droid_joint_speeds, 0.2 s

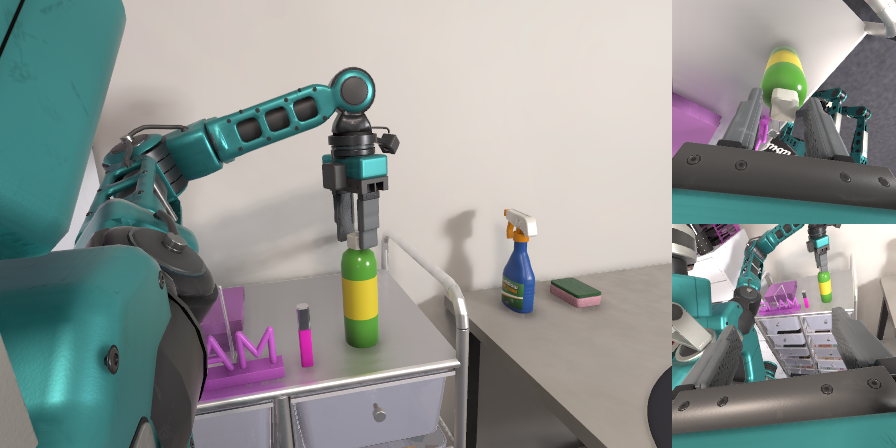R joints 70 28 -16 108 -51 85 -9, 318 -70 383, -31 93 -21, 95 29 -13, 94. L joints 51 107 -33 103 106 -106 -151, 280 519 178, 0 0 -100, 42 -91 0, 44. Torso joints 118. Camera 149 -61 357, 16 95 -26, 98 -18 -6

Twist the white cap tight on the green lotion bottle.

[-0.01, 0.01, 0.01, 0.01, 0.00, 0.00, 0.00, 0.00, -0.67, 0.16, 0.92, -0.17, 0.25, -0.18, 0.04, 0.36, 0.003]
